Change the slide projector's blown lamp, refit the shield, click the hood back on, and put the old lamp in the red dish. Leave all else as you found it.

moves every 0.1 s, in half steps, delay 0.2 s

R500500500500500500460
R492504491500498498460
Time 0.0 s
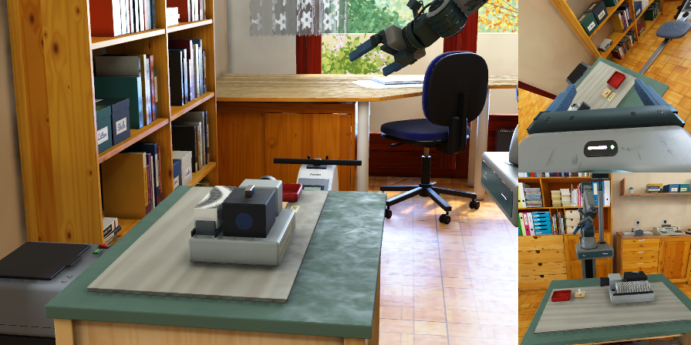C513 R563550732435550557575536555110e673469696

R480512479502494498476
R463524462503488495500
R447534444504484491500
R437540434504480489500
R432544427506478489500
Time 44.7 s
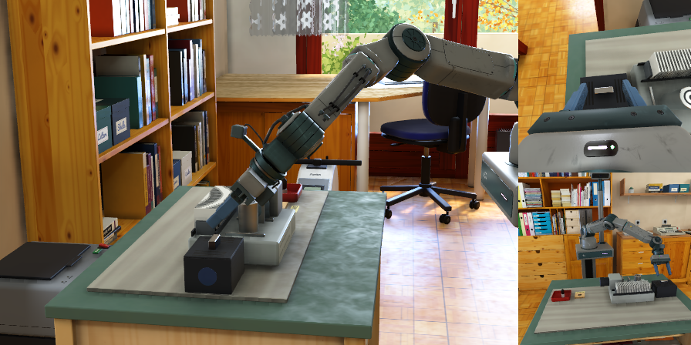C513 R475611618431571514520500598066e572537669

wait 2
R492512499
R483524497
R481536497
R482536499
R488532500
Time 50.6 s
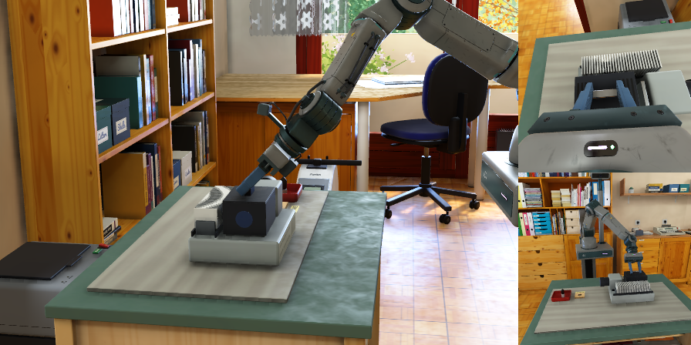C513 R487608659431571514520500598043e578513700

R500514500
R500520500
R500524500
R500528500
R500532500
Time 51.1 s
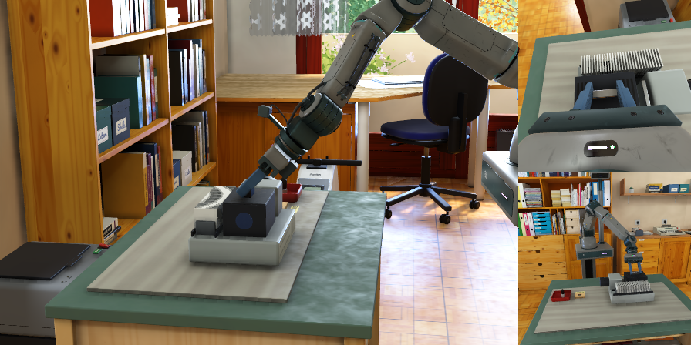C513 R488608659430571514519500598043e578514699

R500538502
R498502498500500500500
R500502500500500498500
hold
hold
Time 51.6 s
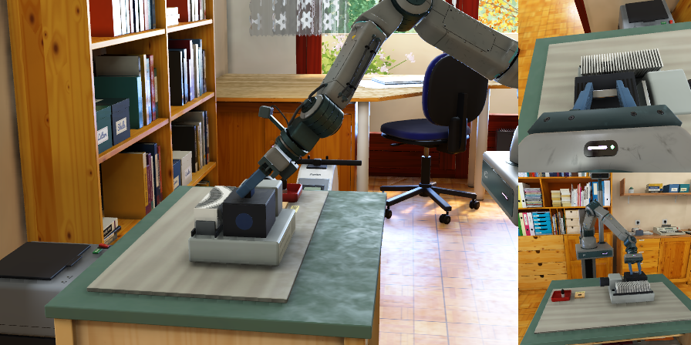C513 R487609659430570514519500598043e578513699

hold
hold
R502500500
hold
hold
R502500500500500498522
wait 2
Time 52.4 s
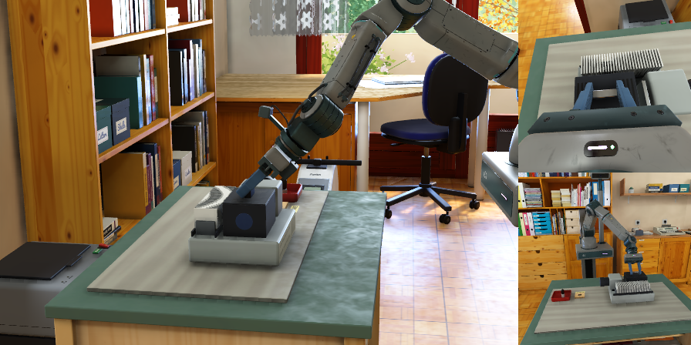C513 R487609659430570514519500598043e578513699

hold
R500490500
R504474499
R512454498
R524436498
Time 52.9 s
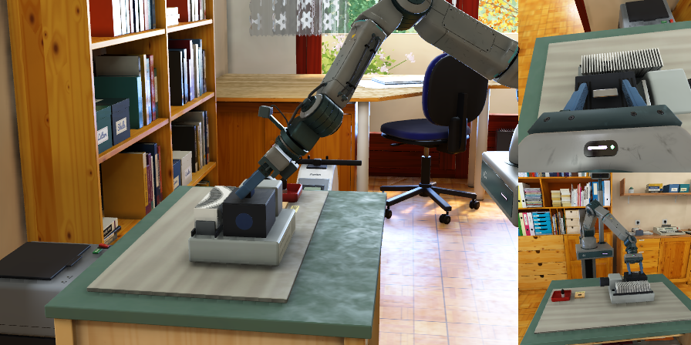C513 R488608659430570514519500598065e579513699

R535424494e540446509
R545422490e544444508
R541434493
R533450494
R522466496
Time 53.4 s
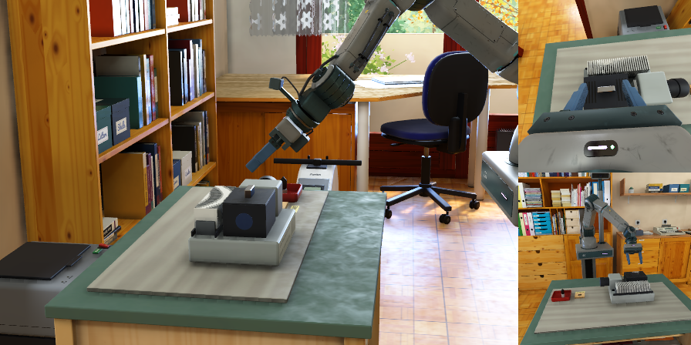C513 R494592657430570514519500598065e587501700

R512480498
R506490499
hold
hold
hold
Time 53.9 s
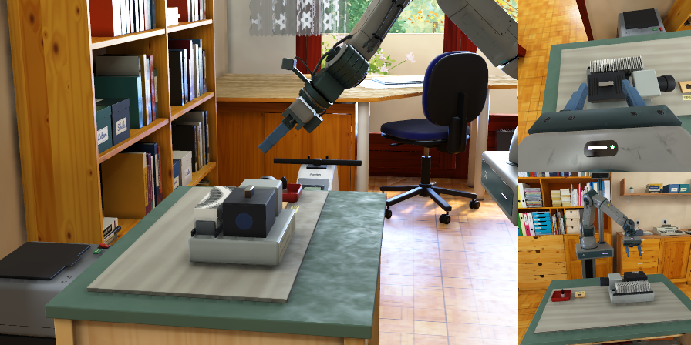C513 R500584656430570514520500598065e593495701

hold
hold
hold
hold
hold
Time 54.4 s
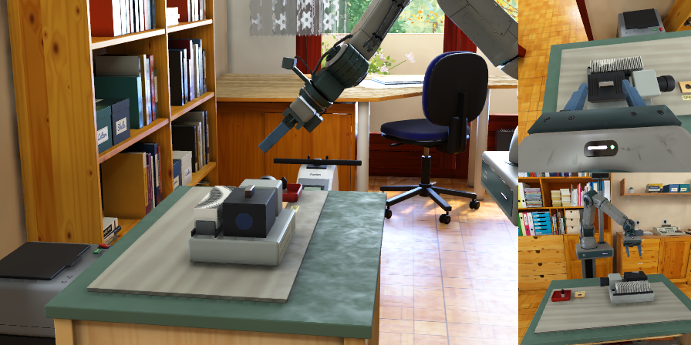C513 R500583656430570514520500598065e593495700

hold
hold
hold
hold
hold
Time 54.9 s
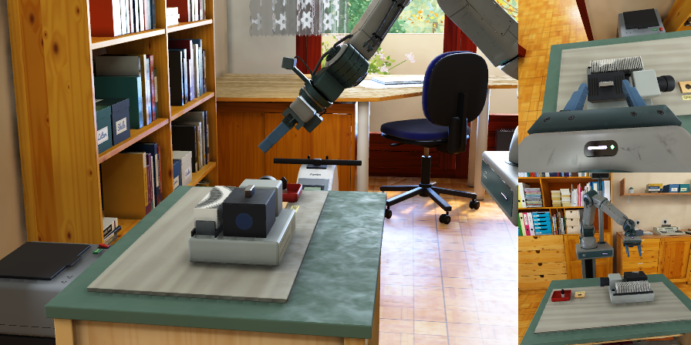C513 R500583656430570514520500598065e593495700

done
